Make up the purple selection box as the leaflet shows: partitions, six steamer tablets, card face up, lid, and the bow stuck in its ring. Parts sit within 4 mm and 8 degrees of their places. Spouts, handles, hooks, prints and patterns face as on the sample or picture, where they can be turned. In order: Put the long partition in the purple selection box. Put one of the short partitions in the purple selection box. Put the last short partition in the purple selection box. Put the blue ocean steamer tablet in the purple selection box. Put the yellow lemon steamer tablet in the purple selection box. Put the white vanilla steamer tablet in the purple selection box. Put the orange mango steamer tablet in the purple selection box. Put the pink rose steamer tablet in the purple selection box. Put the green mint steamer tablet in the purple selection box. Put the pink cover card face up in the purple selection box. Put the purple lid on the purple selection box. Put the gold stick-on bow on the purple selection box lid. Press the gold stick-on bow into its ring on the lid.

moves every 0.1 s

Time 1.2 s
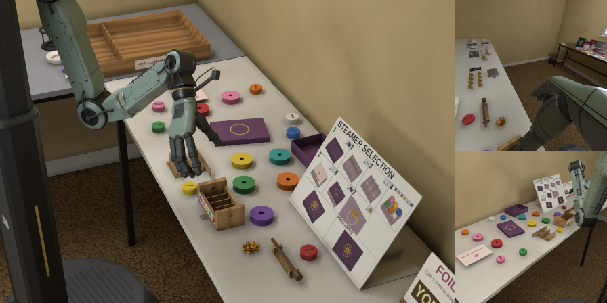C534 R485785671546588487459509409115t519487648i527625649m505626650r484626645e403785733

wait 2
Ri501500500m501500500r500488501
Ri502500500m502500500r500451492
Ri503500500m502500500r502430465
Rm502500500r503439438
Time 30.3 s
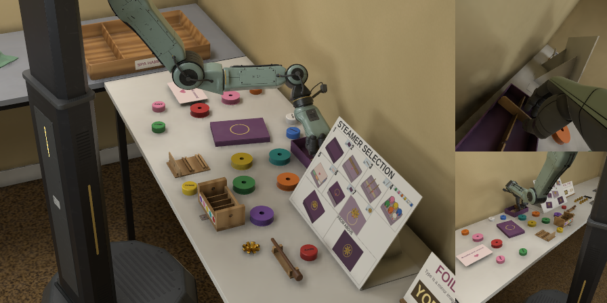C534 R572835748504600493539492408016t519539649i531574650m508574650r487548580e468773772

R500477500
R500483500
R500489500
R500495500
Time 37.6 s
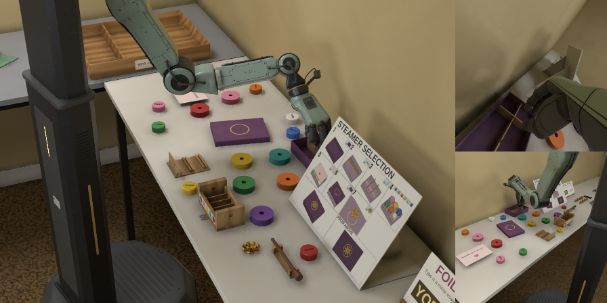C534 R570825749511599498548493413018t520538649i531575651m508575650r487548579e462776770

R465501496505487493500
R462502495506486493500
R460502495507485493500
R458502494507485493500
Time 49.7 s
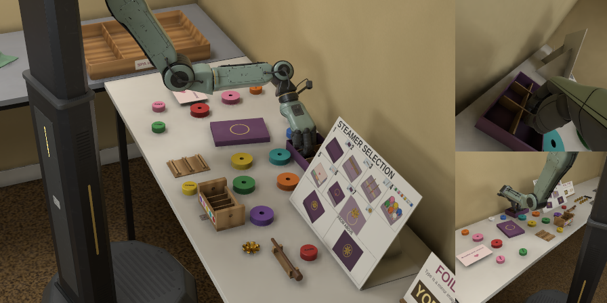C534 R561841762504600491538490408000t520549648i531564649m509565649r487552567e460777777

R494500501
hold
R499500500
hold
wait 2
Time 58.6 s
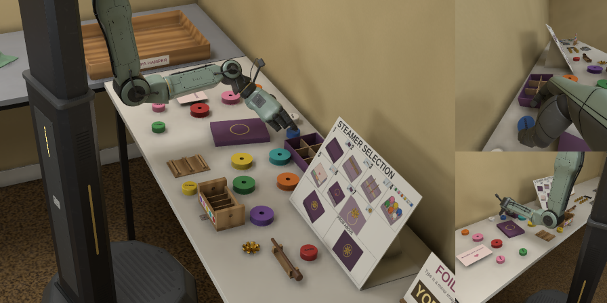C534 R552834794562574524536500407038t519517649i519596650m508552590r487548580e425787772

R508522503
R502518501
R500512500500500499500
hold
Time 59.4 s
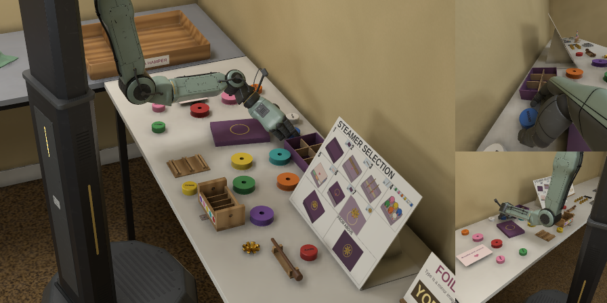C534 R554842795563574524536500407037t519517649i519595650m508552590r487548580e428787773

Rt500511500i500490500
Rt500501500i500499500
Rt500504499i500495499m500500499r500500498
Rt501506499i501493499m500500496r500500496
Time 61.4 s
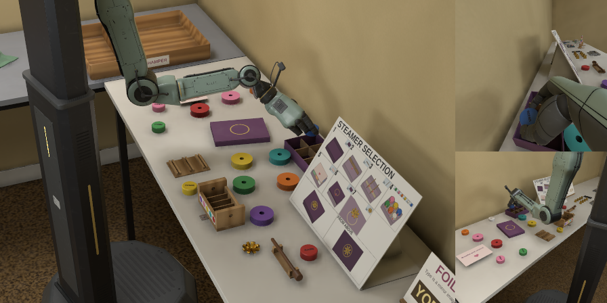C534 R568825770562574526538500408024t519527649i520586650m508554578r487550569e433786770

R524501456
R522504459499499499500
R519507465
R514508474
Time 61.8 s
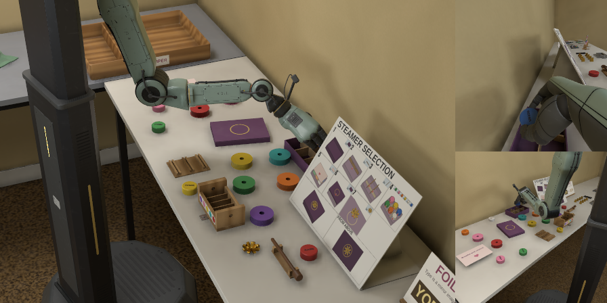C534 R578826752562574527540500409024t519527649i520586650m508554578r487550569e442784766

R509506484500500500500
R504504491
hold
hold
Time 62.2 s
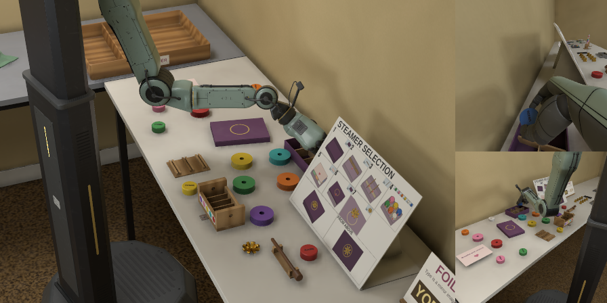C534 R581828747561574527541500409024t519527649i520586650m508554578r487550569e445783765

hold
hold
R501503500
R502506500
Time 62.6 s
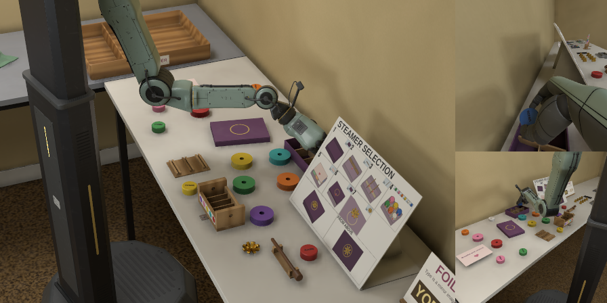C534 R581829747562574527540500409024t519527649i520586650m508554578r487550569e445783765

R502509500
R501510500
R500508500
R499507500t500505499i500495499
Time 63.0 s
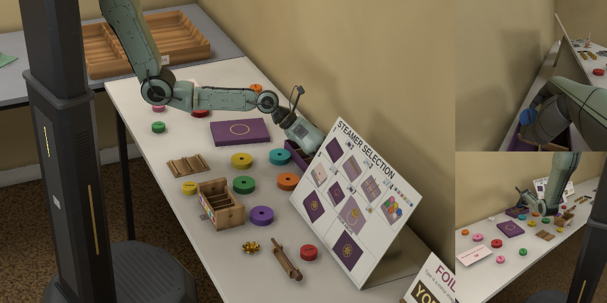C534 R581832747561574527540500409024t519527649i520586650m508554578r487550569e446783765

Rt500502500i500498500
R500501500t500499500i500501500
hold
Rt500499500i500501500
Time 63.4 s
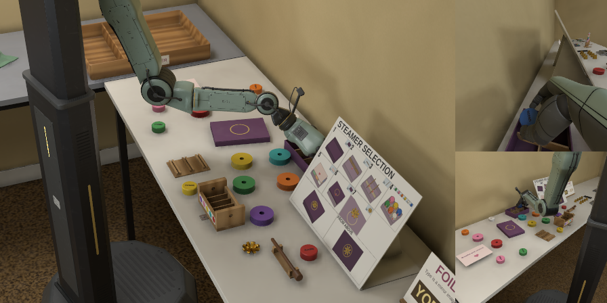C534 R581833747562574527540500409026t519525649i519587650m508554578r487550569e446783765

Rt500499500i500501500
Rt500496500i500503500m500499504r500499504
Ri500503500m500500507r500499506
Rm500500507r500498508
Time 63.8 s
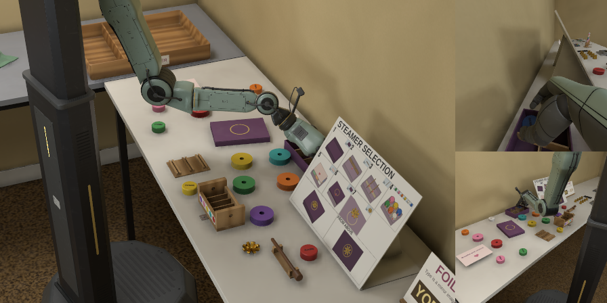C534 R581833747562574527540500409029t519523649i519589650m508553581r487549572e446783765

Ri500501500m500500507r500499506
Rm500499505r500499505
Rm500500502
Rm500500502
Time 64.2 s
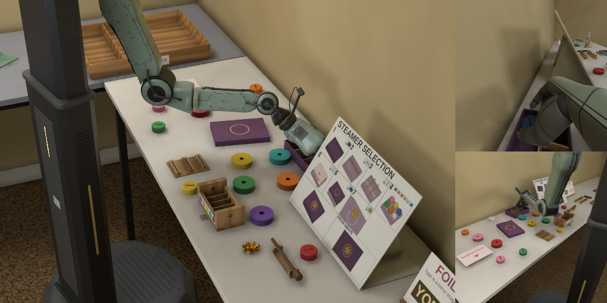C534 R581833747562574527540500409031t519522649i519591650m508553589r487548579e446783765

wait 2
R500494500
R499487500t500498500i500502500
R496477500500500501500t500495500i500505500
R490471498500501501500
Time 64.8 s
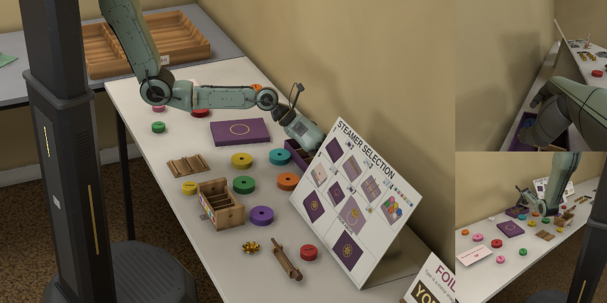C534 R581828747561574527540500409034t519520649i519592650m508553590r487548580e445783765

R475473495499502501500
R459481492499502501500
R452487486500502501500
R452490481
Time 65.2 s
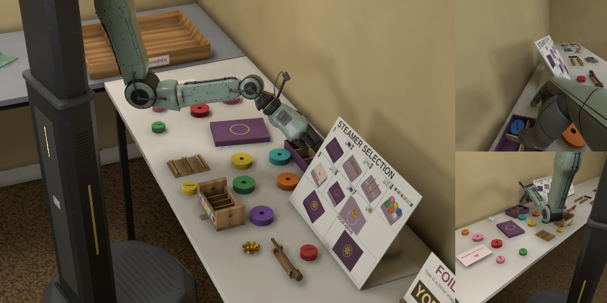C534 R565819743561576525537500407038t519517649i519595650m508553590r487548580e431787766

R454493476
R454495474500499500500
R454496474
R453497475
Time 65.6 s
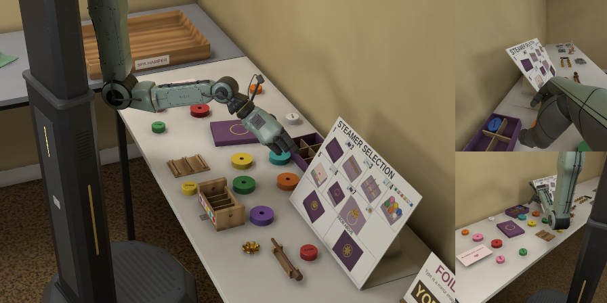C534 R545816732560576525538500408038t519517649i519595650m508553590r487548580e413788768

R452498476
R451499479
R451501482500502499500
R450503484500504499500
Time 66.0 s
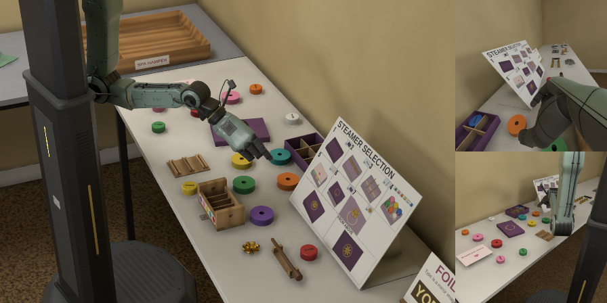C534 R523815723561575525537500407038t519517649i519595650m508553590r487548580e399786776

R449504487500505500500
R448505490500507500500
R448507492500509500500
R448510494500511500500
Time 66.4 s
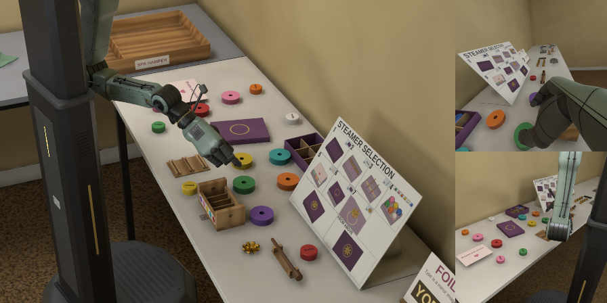C534 R501817717564575519528500404038t519517649i519595650m508553590r487548580e387781791

R448511497500513500500
R448513499500515500500
R448514501500516500500
R450515502500517500500
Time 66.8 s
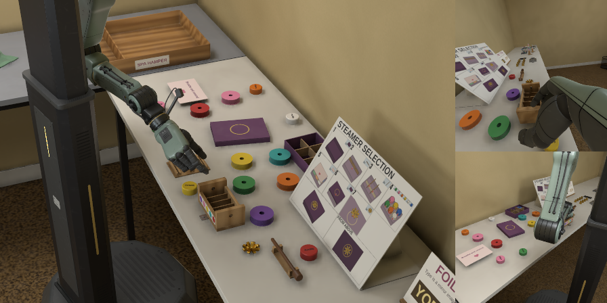C534 R478822716567574505507500400038t519517649i519595650m508553590r487548580e381772810

R457514503500516501500
R464512504500514501500
R474508503499510501500
R484506501499506500500
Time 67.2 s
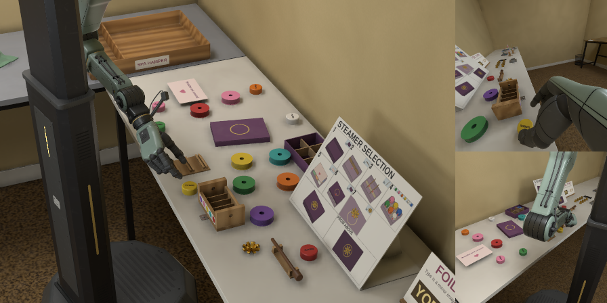C534 R462827717566574491487500401038t519517649i519595650m508553590r487548580e377764821

R493504500500503500500
hold
hold
R499500499
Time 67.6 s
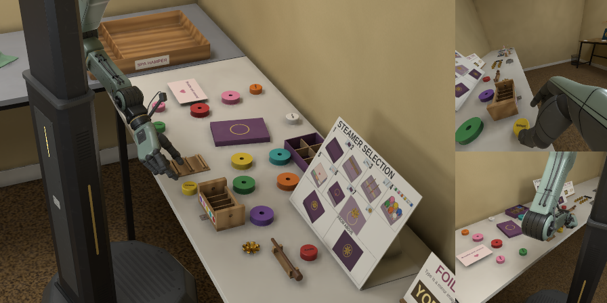C534 R461827717566574490485500401038t519517649i519595650m508553590r487548580e378764822

hold
hold
R504504500
R509509498
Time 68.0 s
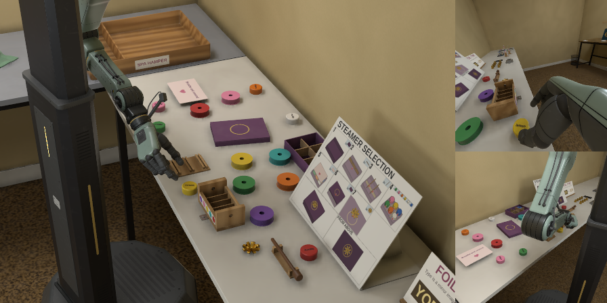C534 R461828717566574490485500401038t519517649i519595650m508553590r487548580e377764821

R513513497
R516515497
R516517497
R511520498
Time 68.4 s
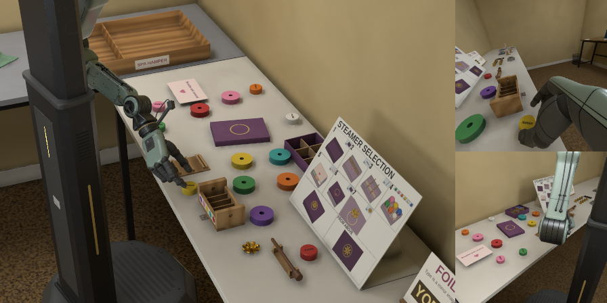C534 R468835716566574490485500401038t519517649i519595650m508553590r487548580e371769808

R506520499
R503516500
R500510500
R499505500
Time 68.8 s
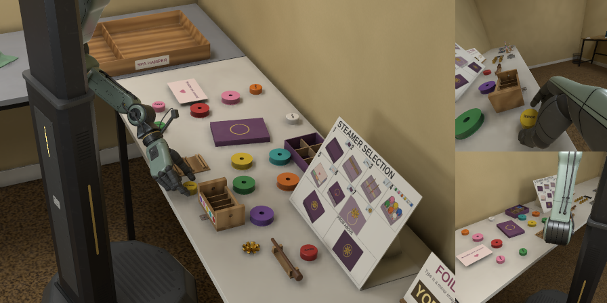C534 R469842716566574490485500401038t519517649i519595650m508553590r487548580e371771804

hold
hold
Rt501505500i500497500
Rt501508500i500493500
Rt500511500i500490500
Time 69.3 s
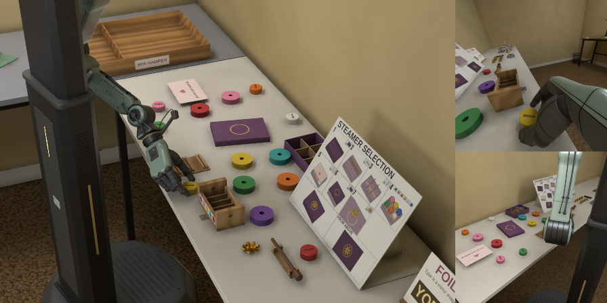C534 R469842716566574490485500401033t520521649i519593650m508553590r487548580e372771804

Rt500505500i500493500
Rt500503500m500500499r500500499
Rt501505499i501495499m500499496r500500496
hold
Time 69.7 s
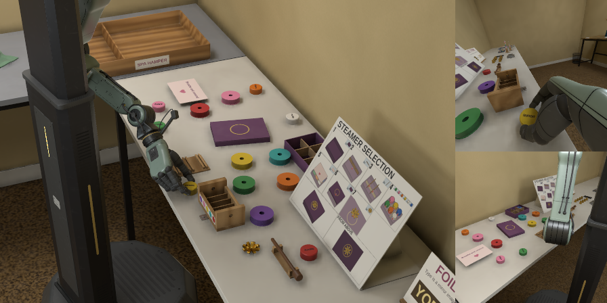C534 R469842716566574490485500401024t520527648i520586650m508552587r487548577e372771804

Rt500506499i501494499m500500496r500500496
Rm500500496r500500497
Rm500500496r500500497
Rm500500496r500500497
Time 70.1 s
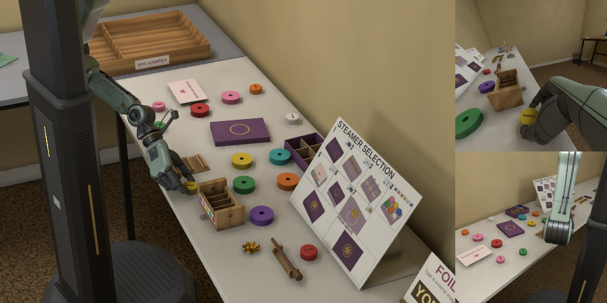C534 R469842716566574490485500401023t519527648i520586650m508552582r487548573e372771804

R500497500m500500496r500501497
R500491500
R501482500t501506499m500501498r500501498
R503472499
